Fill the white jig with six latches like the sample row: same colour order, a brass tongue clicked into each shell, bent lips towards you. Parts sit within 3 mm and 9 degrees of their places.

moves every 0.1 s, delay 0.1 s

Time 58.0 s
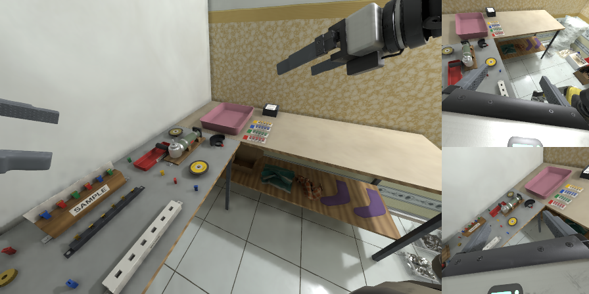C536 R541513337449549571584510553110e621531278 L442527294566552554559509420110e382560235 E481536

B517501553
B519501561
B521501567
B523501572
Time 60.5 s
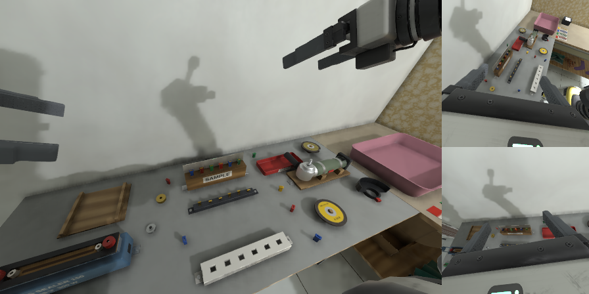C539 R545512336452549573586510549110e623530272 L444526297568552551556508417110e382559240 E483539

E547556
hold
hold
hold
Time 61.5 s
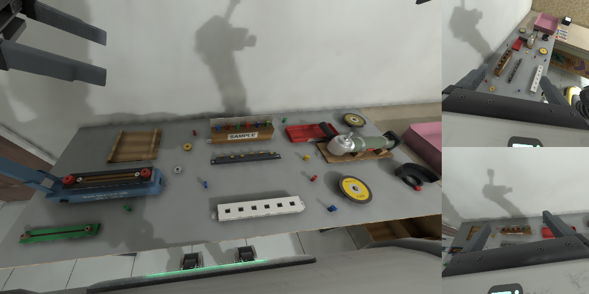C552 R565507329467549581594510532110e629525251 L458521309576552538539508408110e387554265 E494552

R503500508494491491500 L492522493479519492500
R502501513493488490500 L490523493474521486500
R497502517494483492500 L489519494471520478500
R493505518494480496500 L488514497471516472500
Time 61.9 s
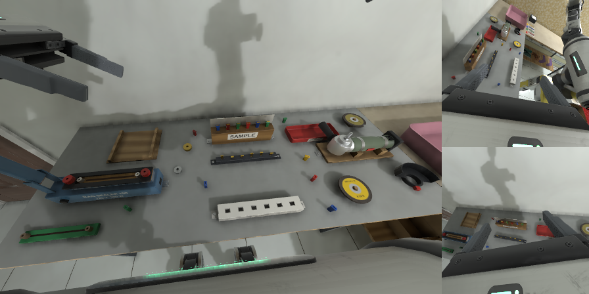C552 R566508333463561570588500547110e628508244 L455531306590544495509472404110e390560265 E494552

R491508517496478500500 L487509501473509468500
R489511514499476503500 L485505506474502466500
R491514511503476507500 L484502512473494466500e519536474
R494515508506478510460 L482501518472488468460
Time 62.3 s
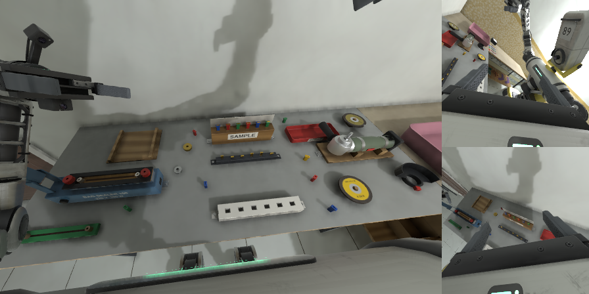C552 R562512339441563551568504573110e625502250 L448534307597490478477440423110e397575258 E494552

R499516506510480513460 L480503523471483472460
R504517505513483515460 L479505528471478476467
R510519505517489517460 L479508533470474481500
R514522506520496519467 L478513535470472486500
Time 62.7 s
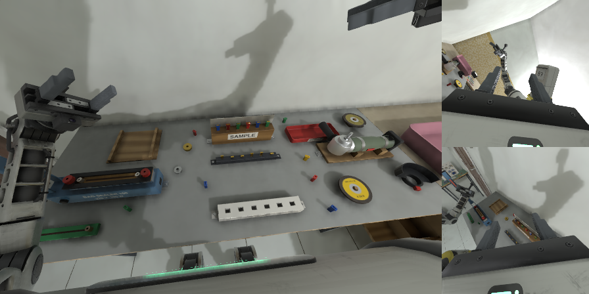C552 R562519342418541540545502589055e628514254 L440536318585450519467423445060e403587243 E494552

R518528510522504519500 L477518535472470490500
R521534516522512518500e497566481 L477521533475469494500
R520541523517521516500e490565482 L477523529479469498500
R517546529511527514500e484561486 L477524524482469502500
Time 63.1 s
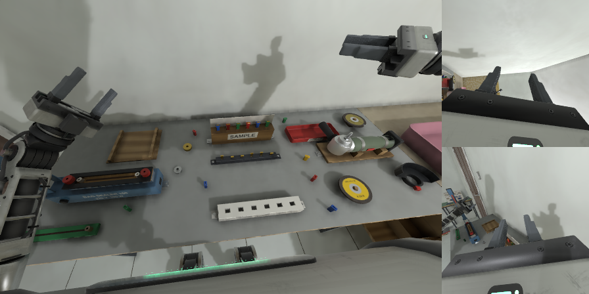C552 R569529347415507552552489585036e629540248 L431543331562456565474410464060e404589227 E494552

R512548534505529511500e481552494 L478524518486470505500
R509549537499528509500 L480523512489472508500
R506549538494527508500 L482522508491474511500
R505549538491527507500 L482523505492476515500
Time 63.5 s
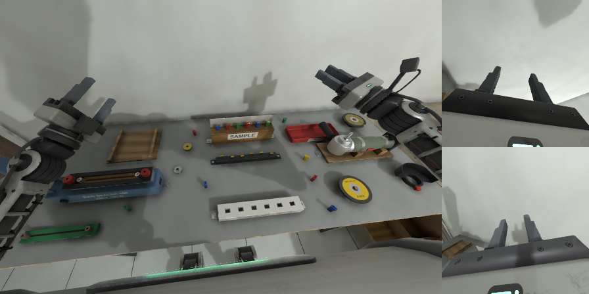C552 R575553363448488584585497552036e621563246 L421554339525479594496402479060e393580218 E494552

R506550537488526505500 L479526502490476522500
R507552535485524503500 L476529498486477528500
R508554533482521500500e494494536 L473531493482480533500
R508555530479518497500e492492538 L472530489478484535500
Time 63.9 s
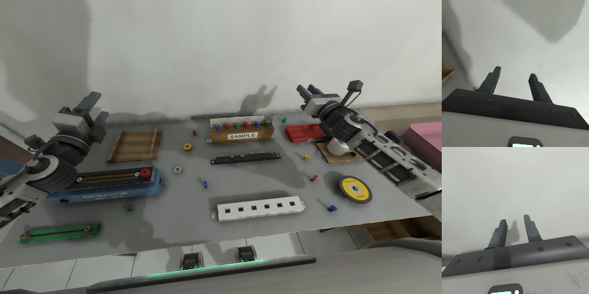C552 R576575378482503598598510518036e615571256 L412566339495499600535406501060e379561222 E494552

R509555525477514495500 L472526485474488534500
R508553520475510494500 L473522481471492533500
R506547515476506495500 L475519477469496531500
R504539510478503497500 L477516474469499529500
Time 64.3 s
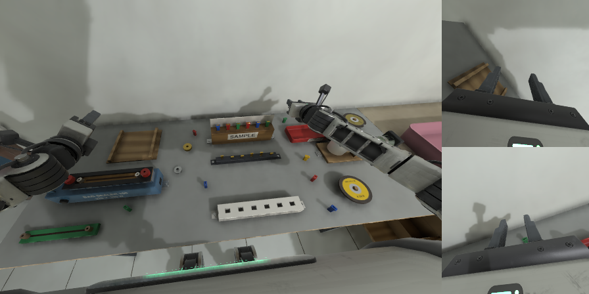C552 R579598389502537593600504497036e610567272 L401577331473530592572443540060e373546225 E494552

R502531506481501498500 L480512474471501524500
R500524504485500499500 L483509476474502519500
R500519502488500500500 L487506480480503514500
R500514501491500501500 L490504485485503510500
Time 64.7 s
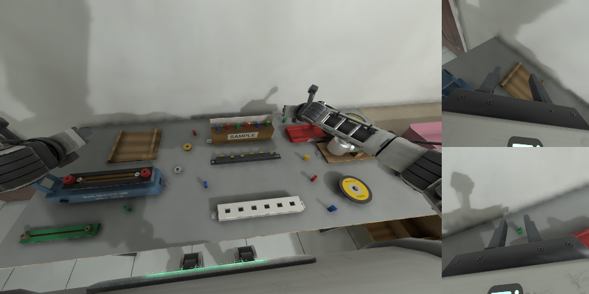C552 R580611392504559580600500495036e606563282 L392581321460553575584489553060e371535225 E494552

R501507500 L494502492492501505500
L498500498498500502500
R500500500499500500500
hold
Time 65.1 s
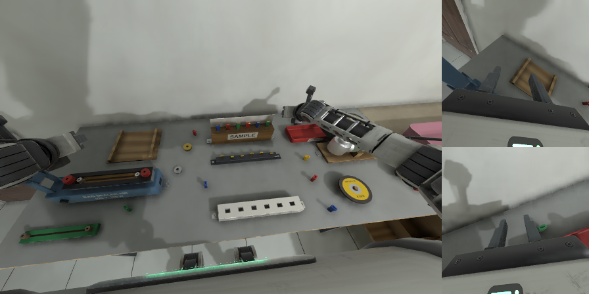C552 R580614392504564577600500495036e604562284 L390582318457557570586500552060e371532224 E494552

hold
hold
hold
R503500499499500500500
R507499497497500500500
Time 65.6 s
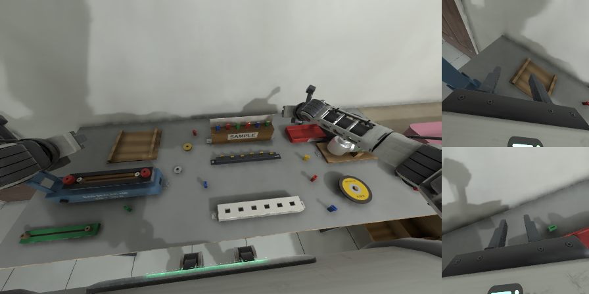C552 R580614392504564576600500495036e604562285 L390582318457557570586500552060e371532224 E494552

R514499496493501500500
R521500494490502501500
R528499493487502501500
R531500491485502501500
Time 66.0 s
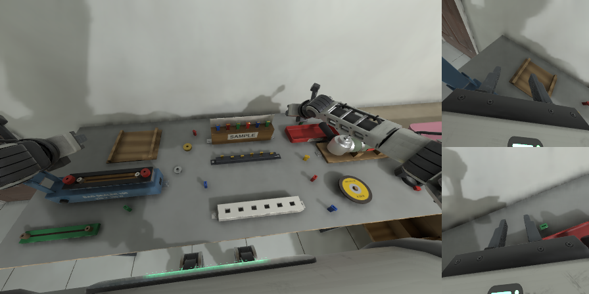C552 R585613390505571570600500493036e606558285 L390582318457557570586500552060e371532224 E494552

R526500492487502501500
R518501493490502501500
R512501496494501501500
R508501498496501501500
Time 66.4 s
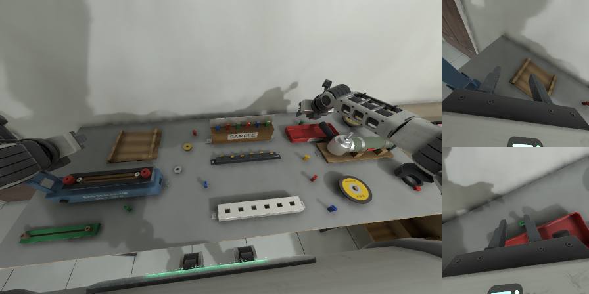C552 R596614387505583555600500491036e607554287 L390582318457557570586500552060e371532224 E494552

R504501499
R502502499499500500500
hold
hold
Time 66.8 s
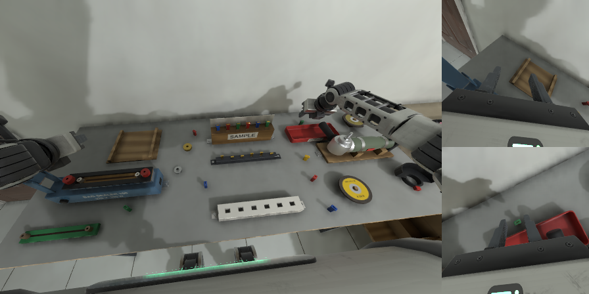C552 R599614386505585552599500490036e607554287 L390582318457557570586500552060e371532224 E494552

hold
R500509501
R500517502499501500500
R501519501
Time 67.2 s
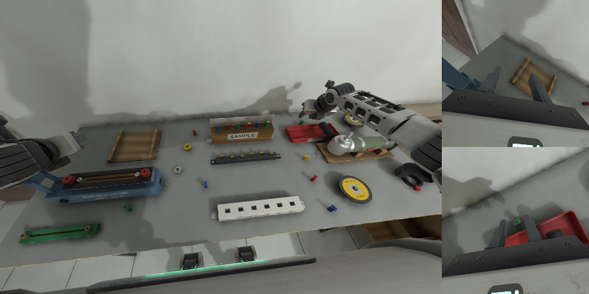C552 R599615386505585552599500490036e606554288 L390582318457557570586500552060e371532224 E494552

R501516500
R501513500 L500500500
R499509500500500499464
hold
